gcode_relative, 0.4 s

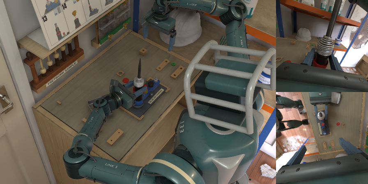R 420 -239 1226, -1 0 -100, 100 0 -1, 110. L 435 -153 1029, -17 -98 -8, -98 17 0, 45. Base. Camera -99 639 2101, 37 -54 -76, -80 -60 4

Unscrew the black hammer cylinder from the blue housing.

T2 G91 G1 X-1.5 Y3.1 Z-0.3 A-0.1 B0.1 C-25.0 S45.5
